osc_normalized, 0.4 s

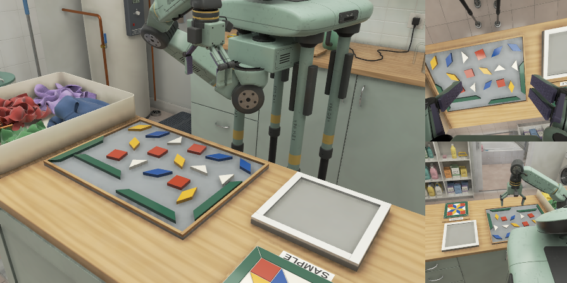R 535 122 261, 0 0 -100, 1 100 0, 120. Base. Camera 1188 822 576, -62 -64 -46, -72 69 1

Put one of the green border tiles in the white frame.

[0.300, -0.251, -0.275, -0.001, 0.001, -0.499, -0.25, 0.002, 0.000, 0.000]
